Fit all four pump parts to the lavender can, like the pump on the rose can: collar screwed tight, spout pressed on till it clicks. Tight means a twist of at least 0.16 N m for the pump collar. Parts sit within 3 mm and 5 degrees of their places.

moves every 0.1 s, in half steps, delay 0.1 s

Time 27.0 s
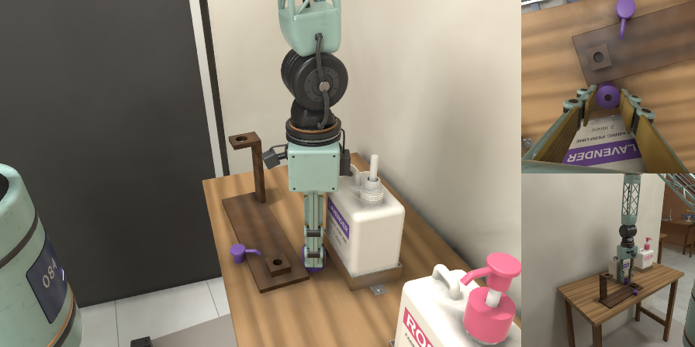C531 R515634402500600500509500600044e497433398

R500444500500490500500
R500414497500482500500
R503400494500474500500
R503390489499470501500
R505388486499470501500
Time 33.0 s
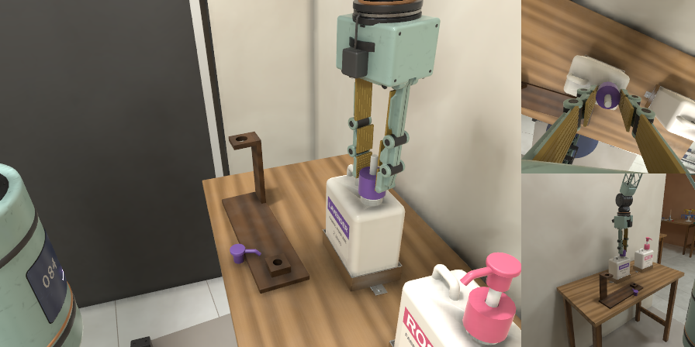C531 R540589396500600500536500407044e473407387

hold
hold
R500504500500500500511
hold
hold
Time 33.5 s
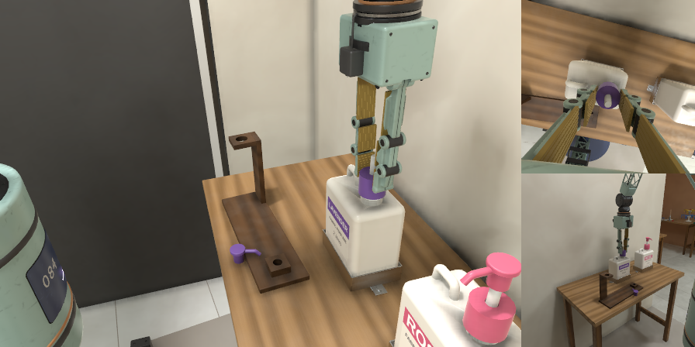C531 R539589396500600500532500405049e473408387

hold
R500498500500496500500
R501498501500468500500
R501500501500436500500
R500500500500420500500
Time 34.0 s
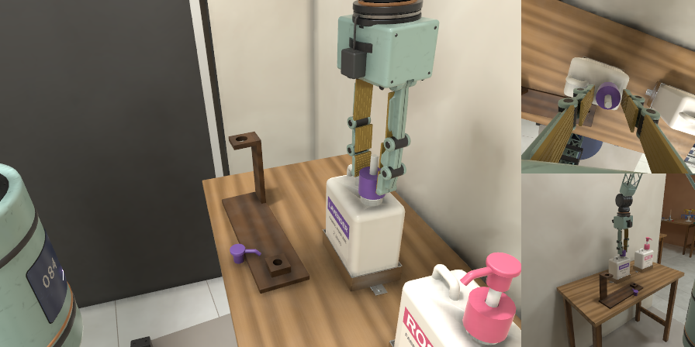C531 R540589396500600500554500416055e473408387

R500500500500418500500
R500500500500418500500
R500500500500418500500
R500500500501416501500
R500500500501416501500
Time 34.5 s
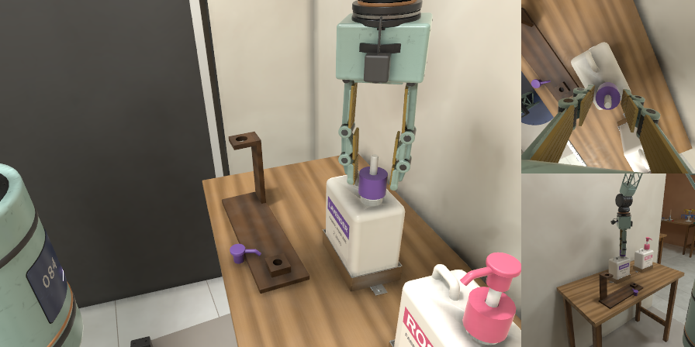C531 R539589396500600500598500479055e473408387

R500500500500416500500
R500500500500418500500
R500498500500418500500
R500500500500418500500
R500500500500416500500
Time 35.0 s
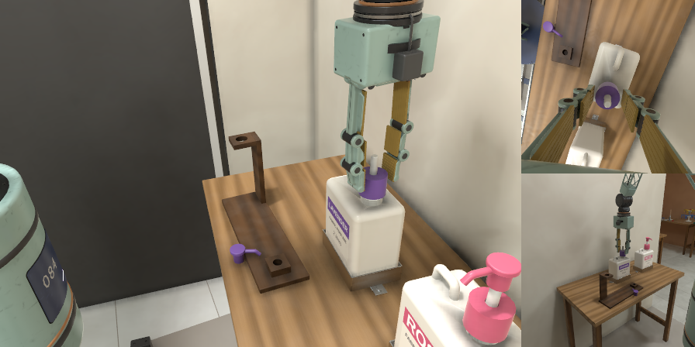C531 R539589396500600500584500554055e473408387

R500500500500418500500
R500500500500418500500
R500500500500418500500
R500500500500416500500
R500500500500416500500
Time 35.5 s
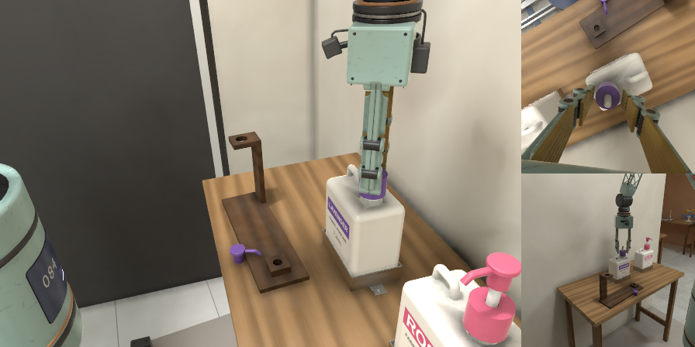C531 R540589396500600500521500598055e473408387

R500498500500418500500
R500500500500418500500
R500500500500418500500
R500500500500418500500
R500500500500418500500
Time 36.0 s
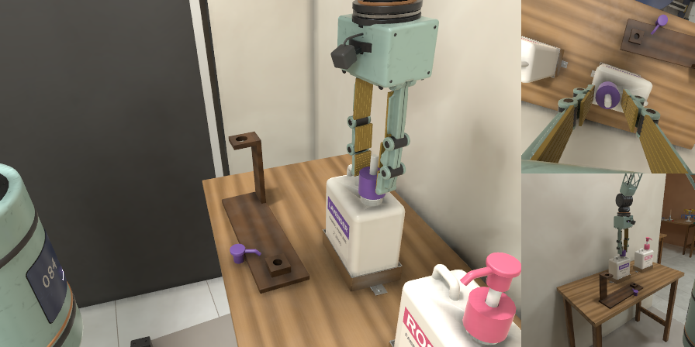C531 R540589396500600500446500584055e473407387

R500500500500418500500
R500500500500416500500
R500500500500416500500
R500500500500418500500
R500500500500418500500
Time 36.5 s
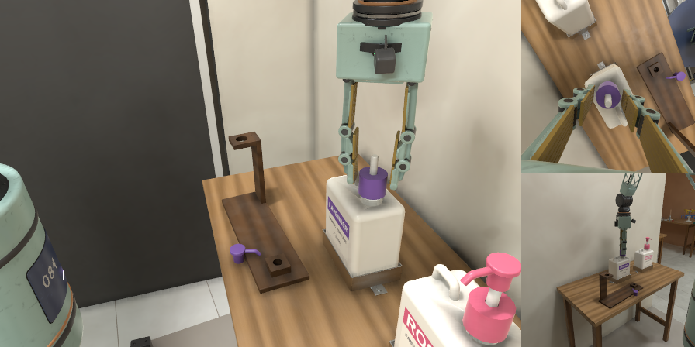C531 R539589396500600500402500521055e473407387

R500500500500418500500
R500498500500418500500
R500498500500418500500
R500500500500418500500
R500500500500418500500
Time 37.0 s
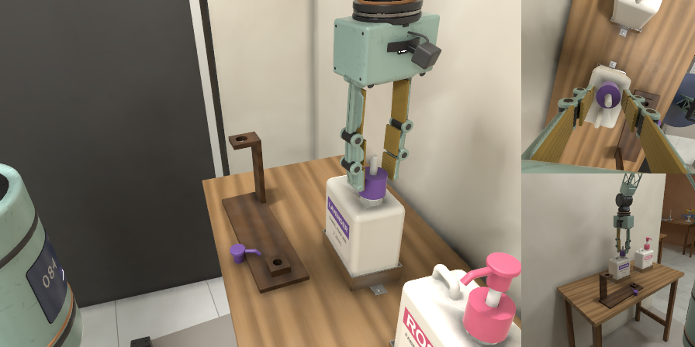C531 R539589396500600500416500446055e473407387

R500500500500416500500
R500500500500418500500
R500500500500428500500
R500500500500460500500
R500500500500488500500
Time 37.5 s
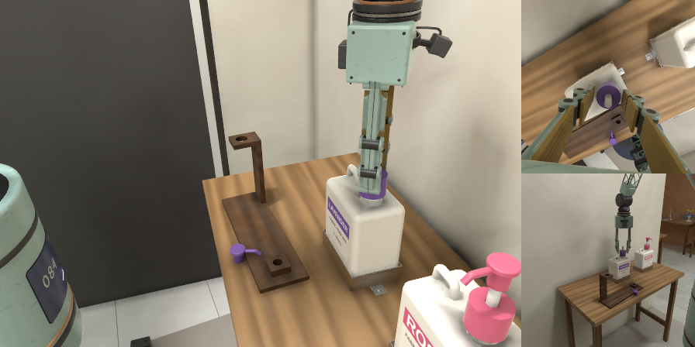C531 R539589396500600500466500406055e473407387

hold
R500500500500500500479
hold
hold
hold
hold
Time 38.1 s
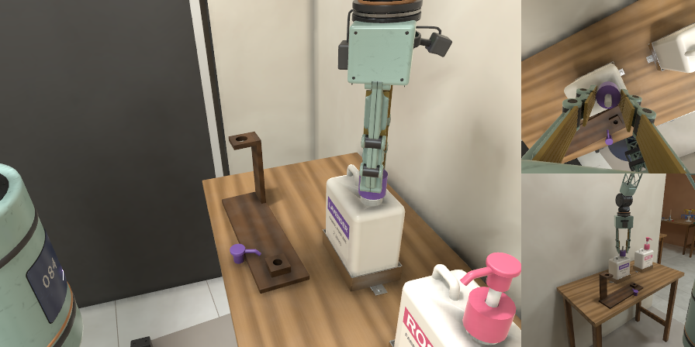C531 R539589396500600500467500406045e473407387

hold
R501500501500512500500
R501500501500542500500
R501500501500570500500
R501500501500582500500
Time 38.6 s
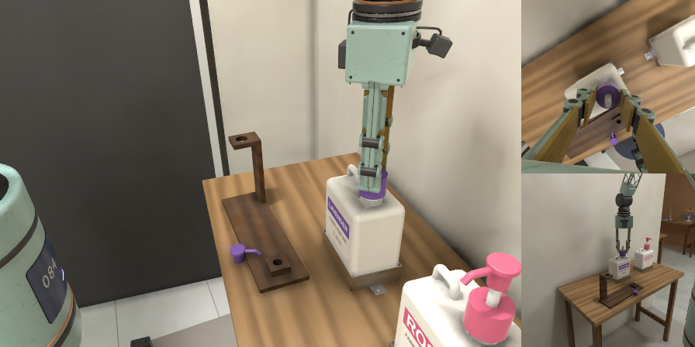C531 R539589396500600500448500415044e473407387

R501500501500584500500
R500500500500584500500
R500500500500584500500
R500500500500584500500
R501500501500584500500
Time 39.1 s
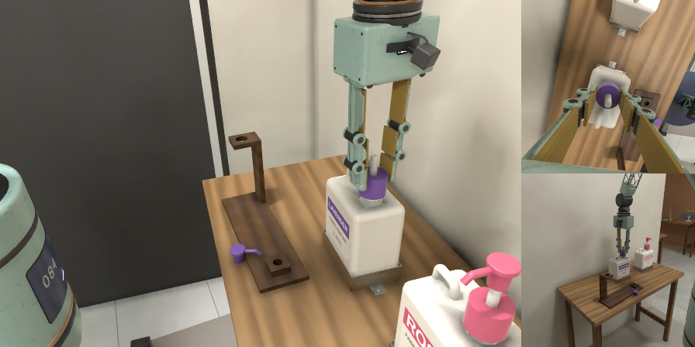C531 R539589396500600500403500476044e473407387

R500500500500584500500
R500500500500582500500
R500500500500584500500
R500500500500584500500
R500500500500582500500
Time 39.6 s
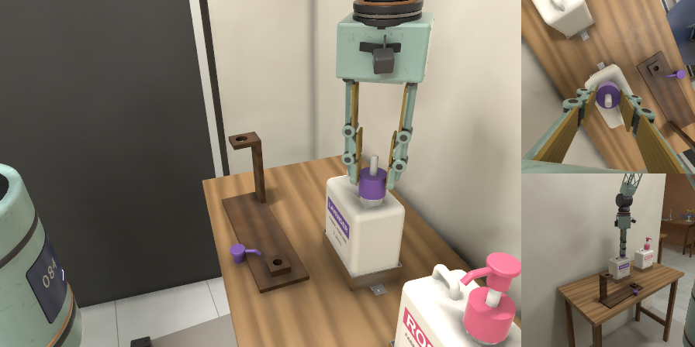C531 R539589396500600500411500546044e473408387

R500500500500582500500
R500500500500582500500
R500500500500584500500
R500500500500584500500
R500500500500584500500
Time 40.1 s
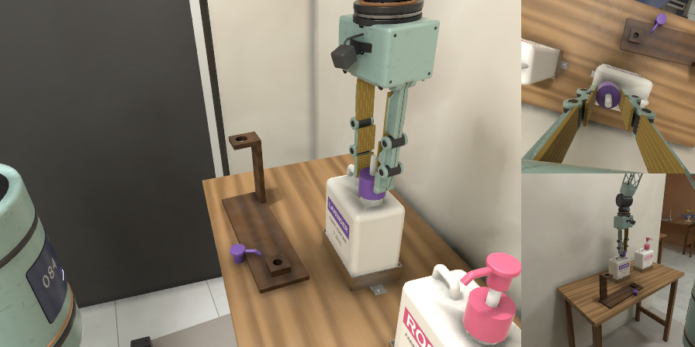C531 R540589396500600500477500597044e473407387

R500500500500584500500
R499500501500582500500
R499500501500582500500
R500500500500582500500
R500500500500582500500
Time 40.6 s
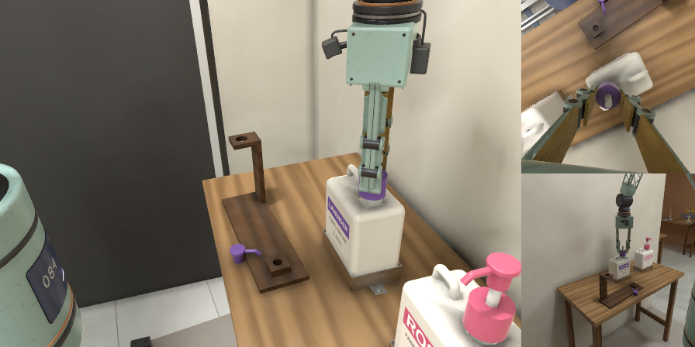C531 R539589396500600500553500585044e473407387

R501500501500582500500
R500500503500584500500
R500500503500584500500
R501500501500582500500
R501500501501582501500
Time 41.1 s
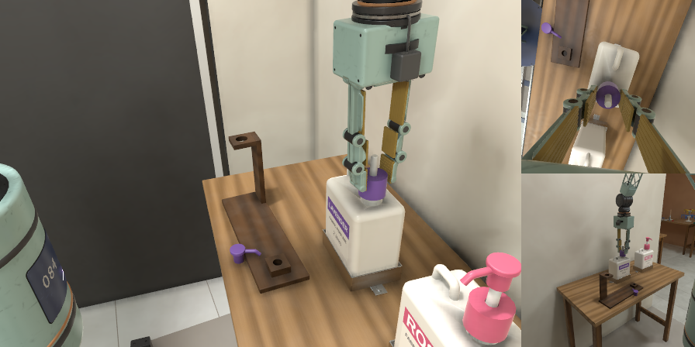C531 R539589396500600500597500523044e473408387

R501500501501582501500
R501500501500584500500
R501500501500584500500
R501500501501582501500
R501500501501582499500
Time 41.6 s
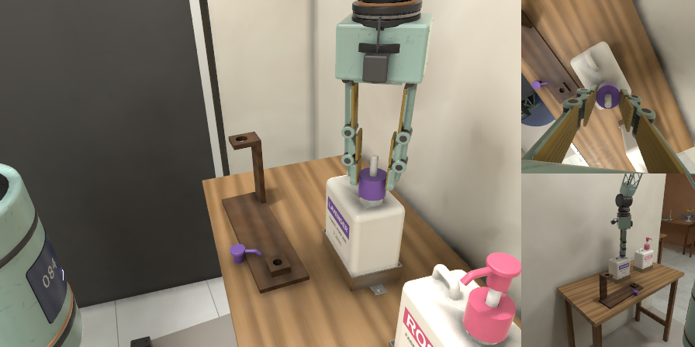C531 R539589396500600500585500447044e473408387

R501500501500584500500
R501500501501582499500
R501500501501564499500
R501500501501532499500
hold
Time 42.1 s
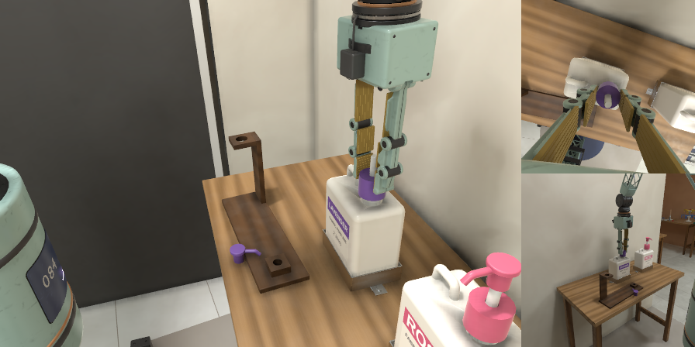C531 R539590396500600500533500406044e473408387

hold
R501500501500498500511
hold
hold
hold
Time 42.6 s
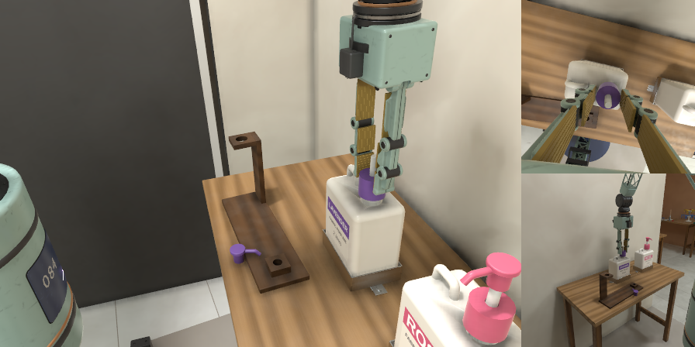C531 R540590396500600500532500405056e473408387

R500500500500494500500
R500500500500466500500
R500500500500434500500
R500500500500418500500
R500500500500416500500
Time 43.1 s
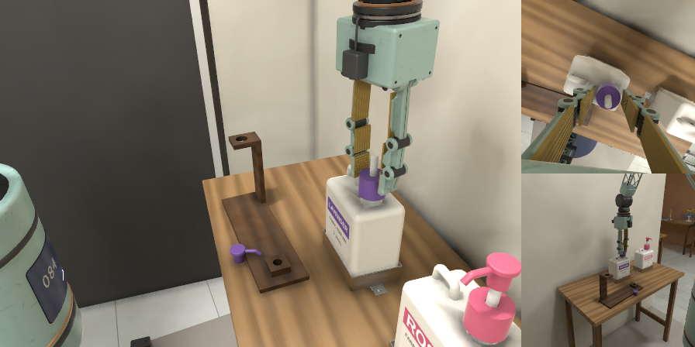C531 R540590396500600500562500421056e473408387

R500500500500418500500
R500500500500418500500
R500500500500416500500
R500500500500418500500
R500500500500418500500
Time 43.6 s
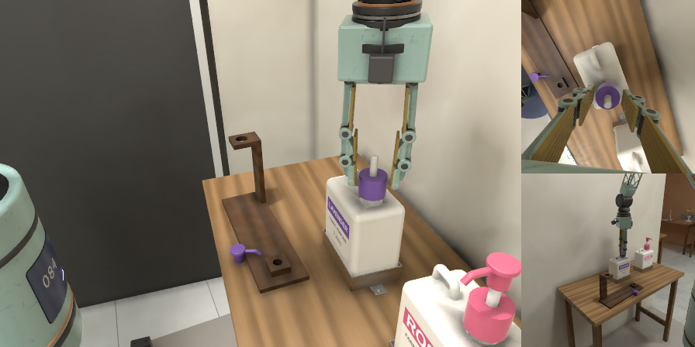C531 R540590396500600500599500488056e473408387

R500500500500418500500
R500500500500418500500
R500500500499418501500
R500500500499416501500
R500500500500416500500
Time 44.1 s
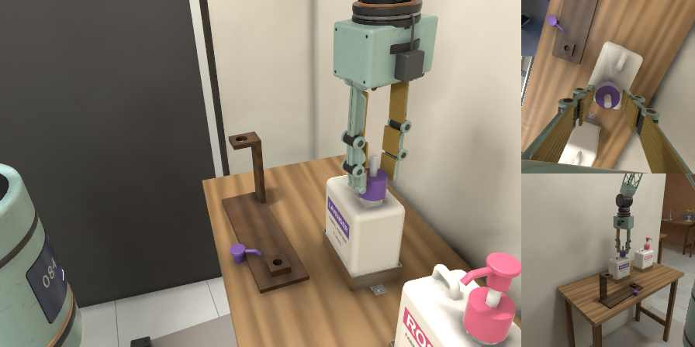C531 R540590396500600500579500562056e473408387

R499500499500418500500
R500500500500418500500
R500500500500418500500
R500500500500418500500
R500500500500418500500
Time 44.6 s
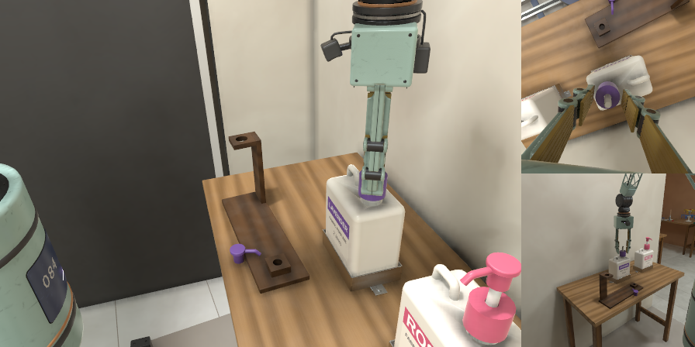C531 R540590396500600500520500598056e473408387

R500500500500416500500
R500500500500416500500
R500500500500418500500
R500500500500418500500
R500500500500418500500
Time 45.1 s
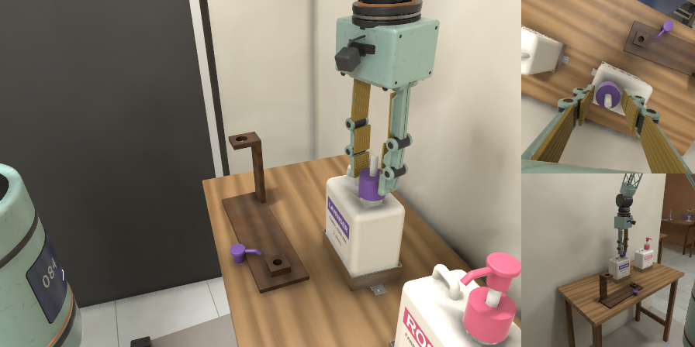C531 R540590396500600500438500579056e473408387

R500500500500418500500
R500500500500418500500
R500500500500416500500
R500500500500416500500
R500500500500418500500
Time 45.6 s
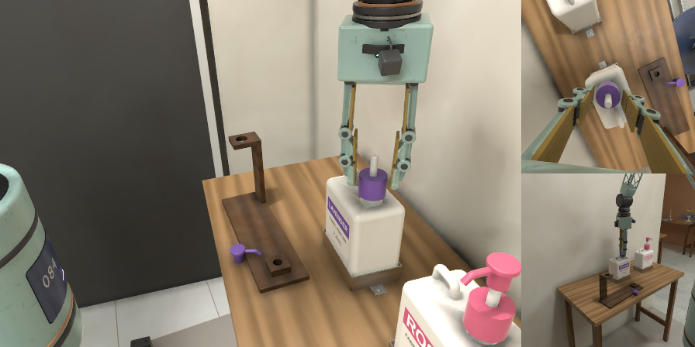C531 R539590396500600500401500511056e473408387

R500500500500418500500
R500500500500418500500
R500500500500418500500
R500500500500418500500
R500500500500418500500
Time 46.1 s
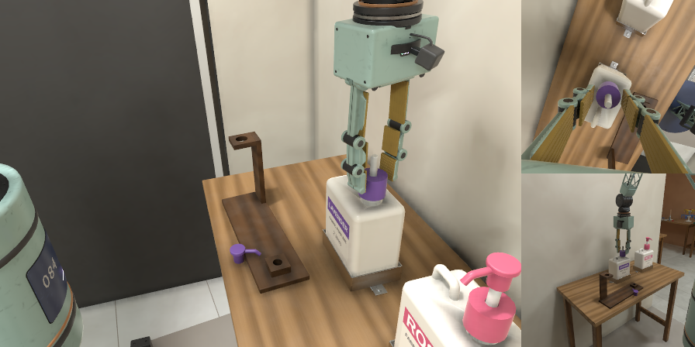C531 R539590396500600500421500438056e473408387

R500500500500416500500
R500500500500430500500
R500500500500462500500
hold
R500500500
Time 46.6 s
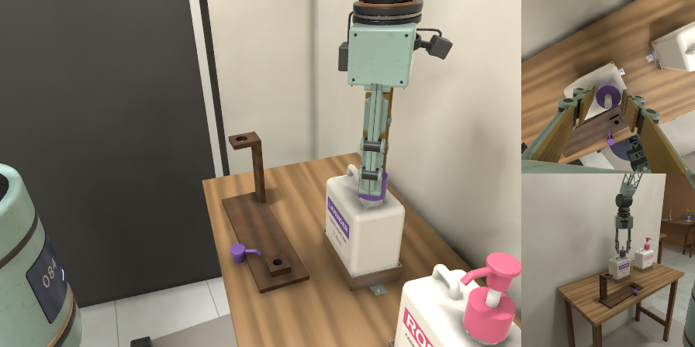C531 R539590396500600500467500406056e473408387

R500500500500502500479
hold
hold
hold
hold
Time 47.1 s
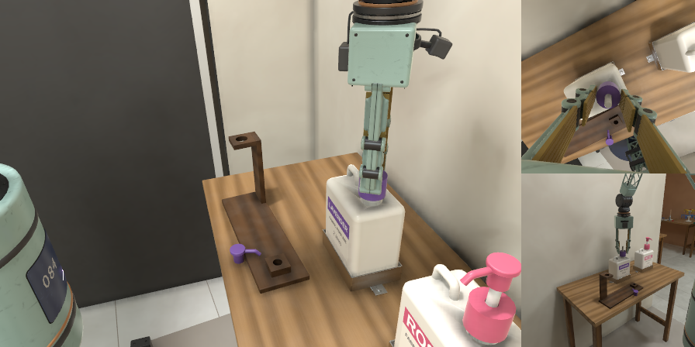C531 R539590396500600500466500406045e473408387

hold
R501500501500512500500
R501500501500546500500
R501500501501572499500
R501500501500582500500
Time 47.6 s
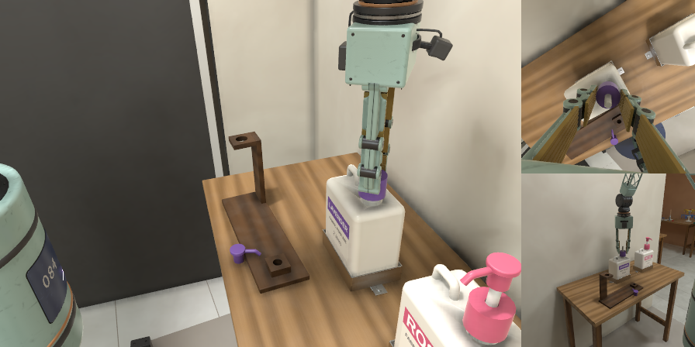C531 R539590396500600500446500416044e473408387

R501500501500584500500
R500500500501584499500
R500500500500584500500
R500500500500584500500
R500500500500584500500
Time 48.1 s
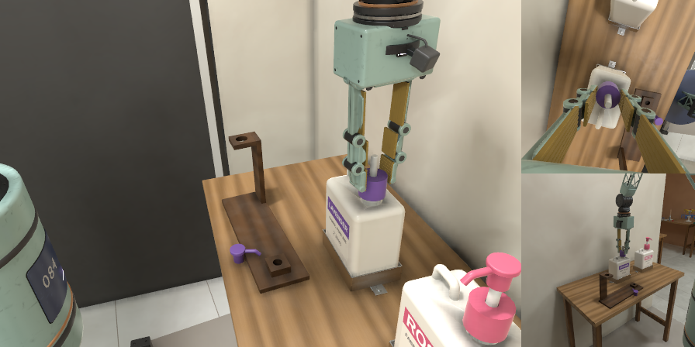C531 R539590396500600500402500478044e473408387

R500500500500582500500
R500500500499582499500
R500500500500584500500
R500500500500584500500
R500500500500582500500
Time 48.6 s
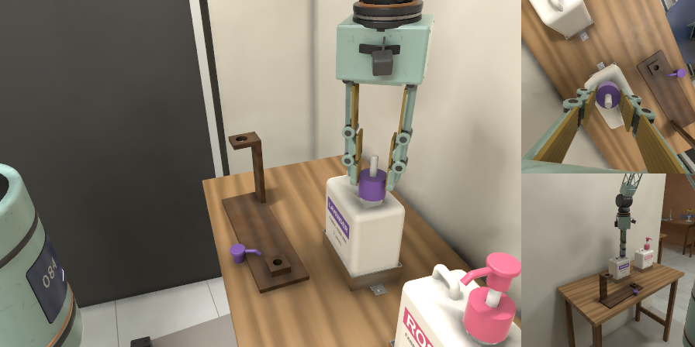C531 R540590396500600500416500554044e473408387

R500500500500582500500
R500500500500584500500
R500500500500584500500
R500500500500582500500
R500500500500582500500
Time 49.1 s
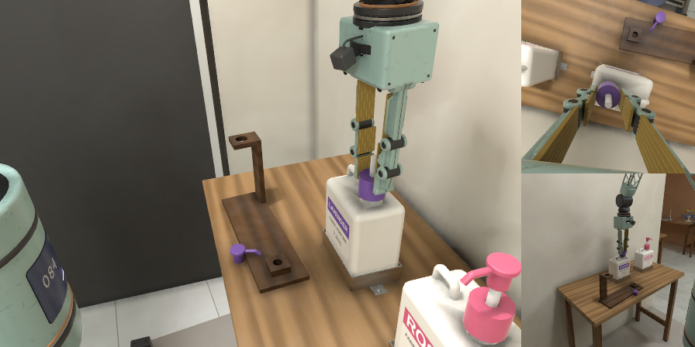C531 R540590396500600500471500596044e473408387

R499500501500582500500
R499500501500582500500
R499500501500582500500
R500500500500584500500
R499500501500584500500
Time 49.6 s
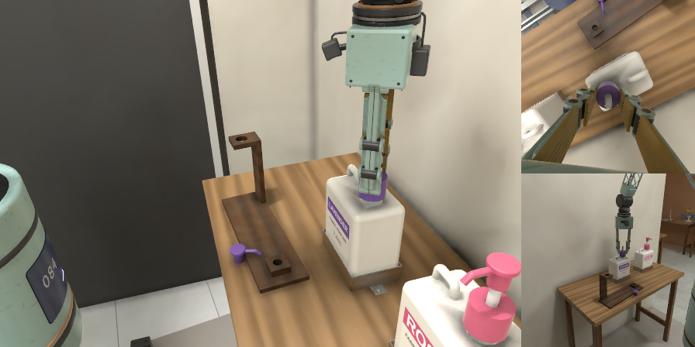C531 R540590396500600500554500584044e473408387

R500500503500584500500
R500500503500582500500
R501500501501582501500
R501500501501582501500
R501500501500582500500
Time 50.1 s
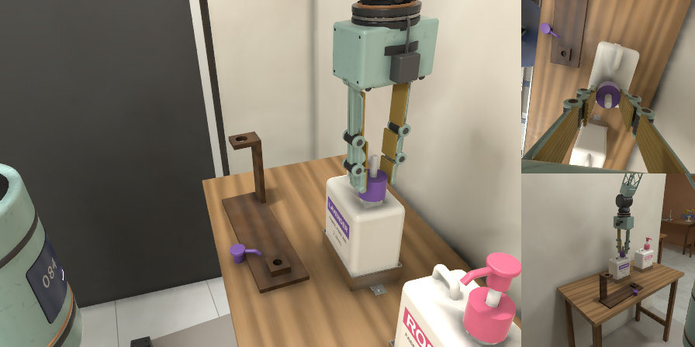C531 R539590396500600500598500522044e473408387

R500500503500584500500
R500500503501584501500
R501500501503584500500
R501500501501582499500
R501500501501582499500
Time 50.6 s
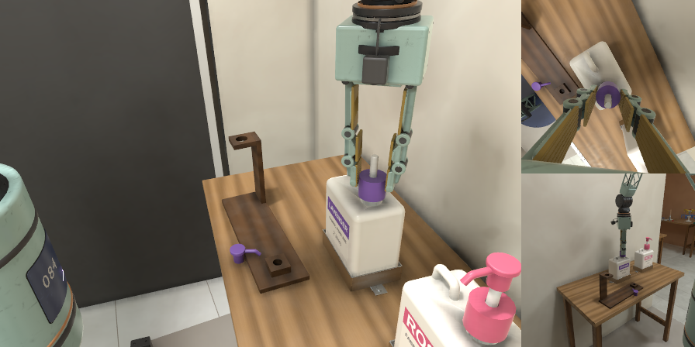C531 R539590396500600500584500446044e474408387

R501500501500582500500
R501500501501584499500
R501500501501562499500
hold
R501500501500504500500
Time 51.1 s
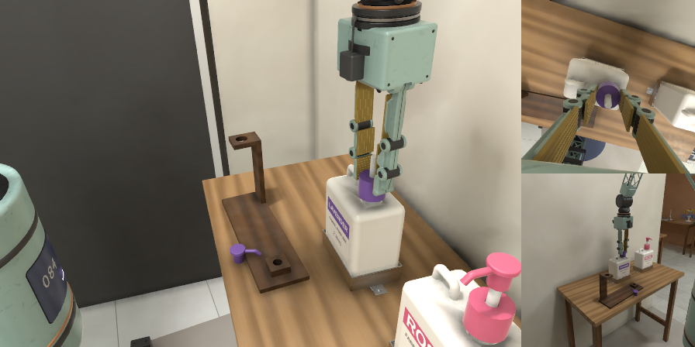C531 R539590396500600500533500405044e474408387

hold
R501500501500500500511
hold
hold
hold
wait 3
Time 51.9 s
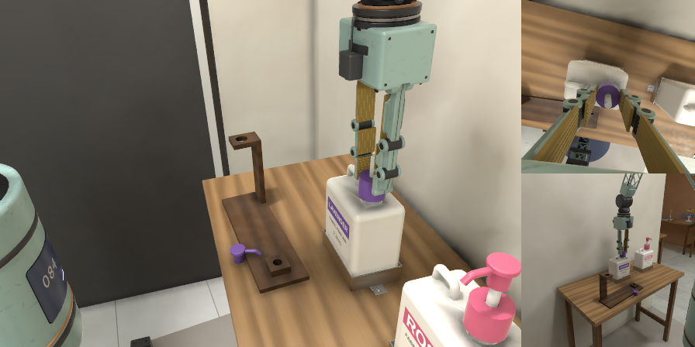C531 R539590396500600500532500405045e474408387

hold
hold
R500500500500478500500
R500500500500446500500
R500500500500424500500
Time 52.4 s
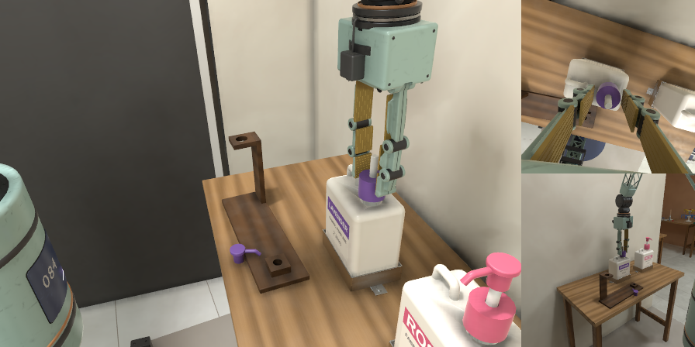C531 R540590396500600500549500413055e474408387

R500500500500418500500
R500500500501418501500
R500500500501420501500
R500500500500420500500
R500500500500420500500
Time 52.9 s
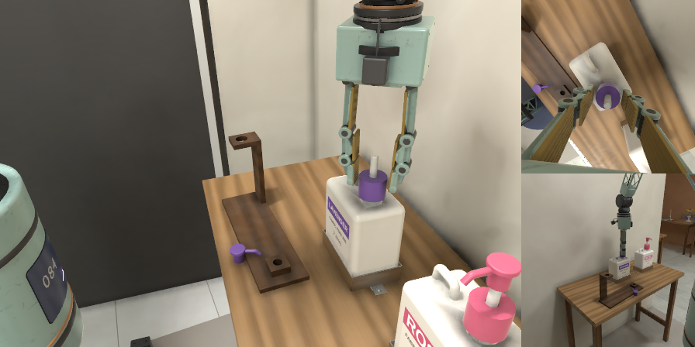C531 R540590396500600500596500472055e474408387

R500500500500420500500
R500502500500420500500
R500500500500420500500
R500500500500420500500
R500500500500420500500
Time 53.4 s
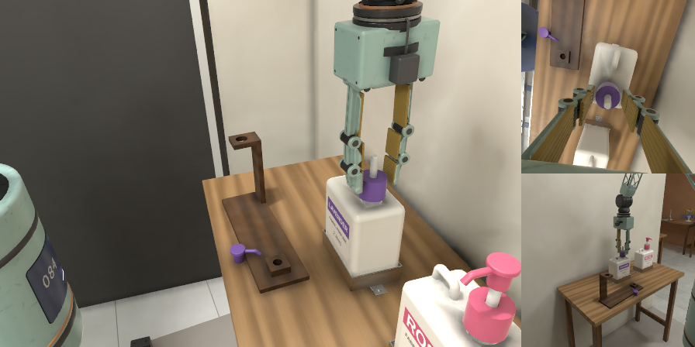C531 R540590396500600500589500546055e474408387

R500500500500420500500
R500500500500420500500
R500500500500420500500
R500500500500420500500
R500500500500420500500
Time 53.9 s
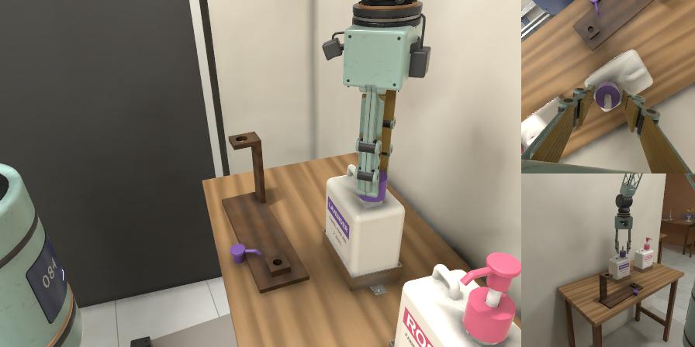C531 R540590396500600500532500595055e474408387

R500500500500420500500
R500500500500418500500
R500500500500420500500
R500500500500420500500
R500500500500420500500
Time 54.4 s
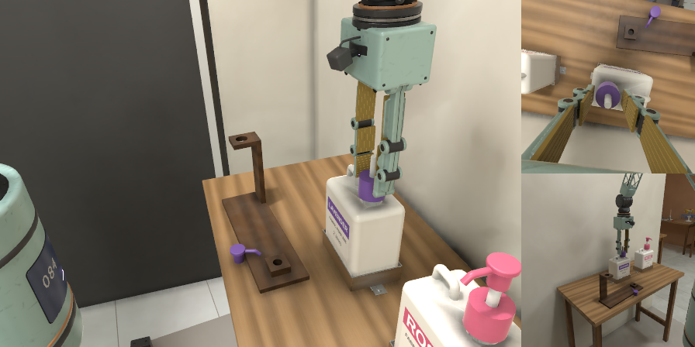C531 R540590396500600500465500594055e474408387

R500500500500420500500
R500500500500420500500
R500500500500420500500
R500500500500420500500
R500500500500420500500
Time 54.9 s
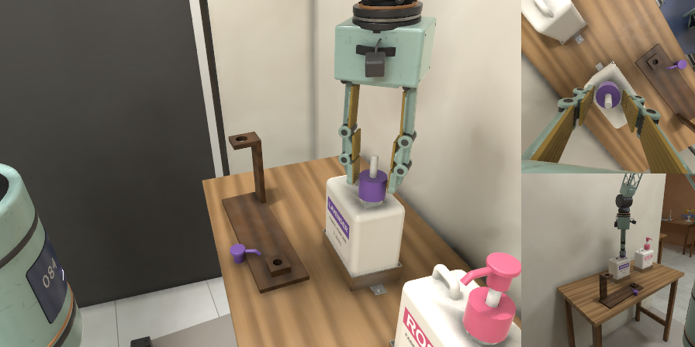C531 R540590396500600500407500536055e474408387

R500500500500420500500
R500500500500420500500
R500500500500420500500
R500500500500420500500
R500500500500420500500
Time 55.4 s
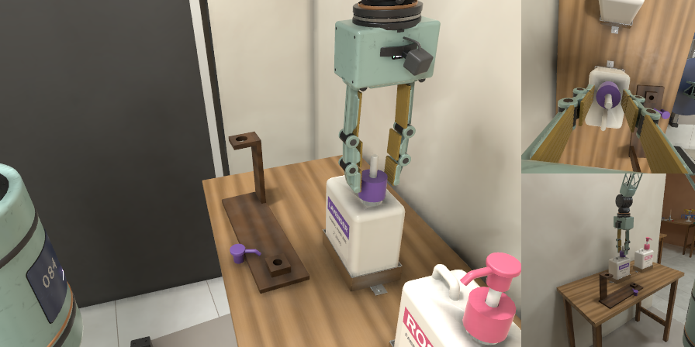C531 R540590396500600500407500462055e474408387

R500500500500418500500
R500500500500418500500
R500500500500420500500
R500500500500420500500
R500500500500422500500
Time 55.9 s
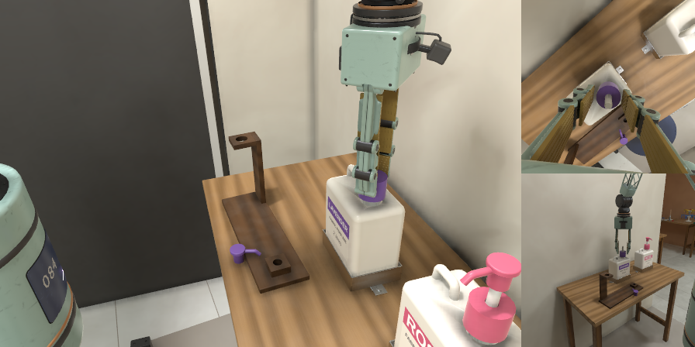C531 R540590396500600500460500408055e474408387

R500500500500448500500
R500500500500480500500
hold
R500500500500500500479
hold
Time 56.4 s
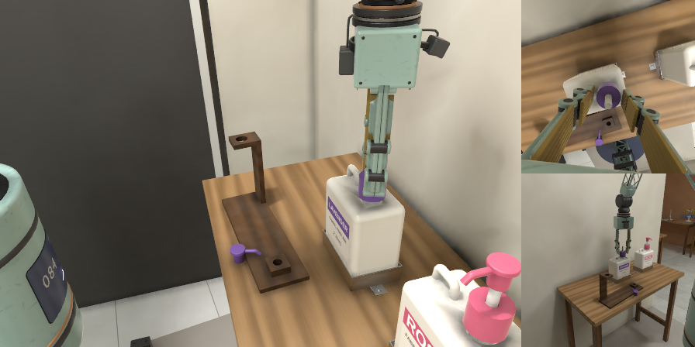C531 R540590396500600500483500402054e474408387

hold
hold
R500500500500504500500
R500500500500530500500
R500500500500562500500
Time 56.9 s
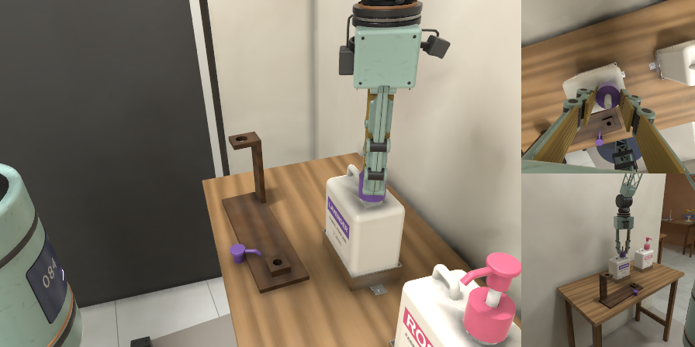C531 R539590396500600500474500404044e474408387

R501500501500578500500
R501500501500582500500
R501500501500582500500
R500500500500582500500
R500500500500582500500
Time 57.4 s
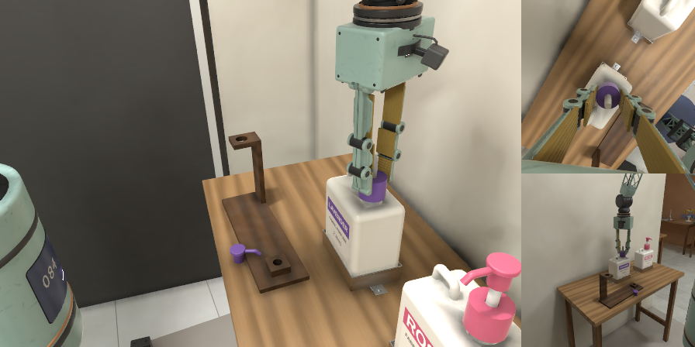C531 R539590396500600500414500448044e474408387

R501500501500584500500
R501500501500582500500
R501500501500582500500
R501500501500582500500
R501500501500584500500
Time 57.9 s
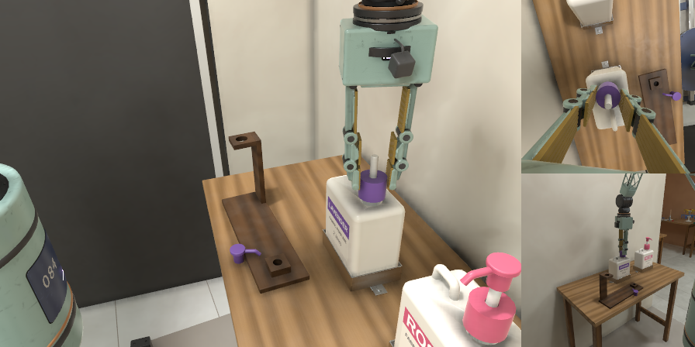C531 R539590396500600500403500524044e474408387

R501500501500584500500
R501500501500582500500
R501500501500582500500
R501500501500582500500
R501500501500582500500
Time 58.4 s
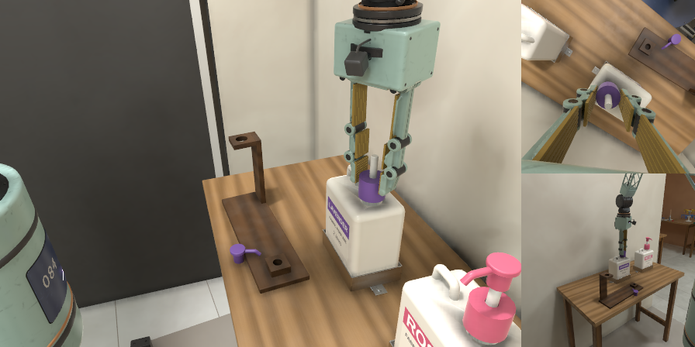C531 R539591396500600500448500585044e474408387

R501500501500584500500
R501500501500582500500
R501500501500582500500
R501500501500582500500
R501500501500584500500
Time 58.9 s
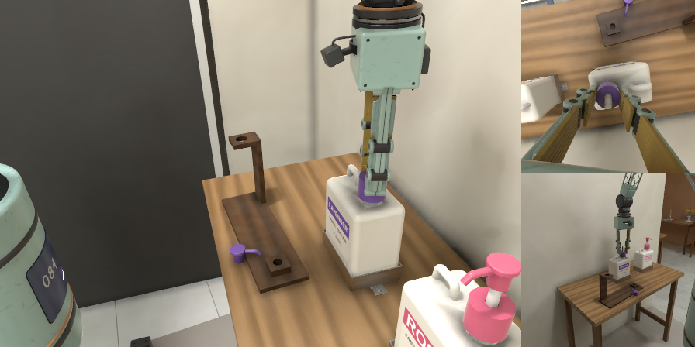C531 R539591396500600500516500599044e474408387

R501500501500584500500
R501500501500582500500
R501500501500582500500
R501500501500582500500
R501500501500578500500
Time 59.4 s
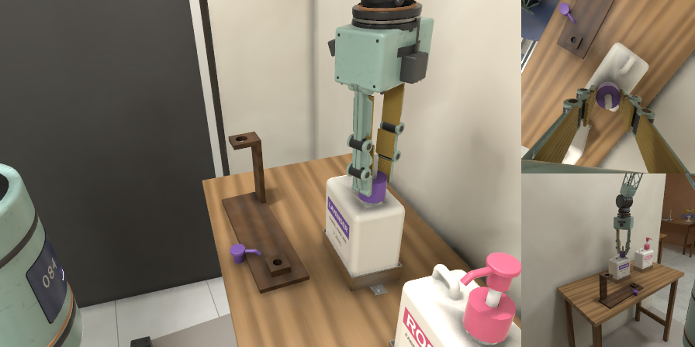C531 R539591396500600500585500553044e474408387

R501500501500570500500
R501500501500546500500
R501500501500520500500
hold
hold
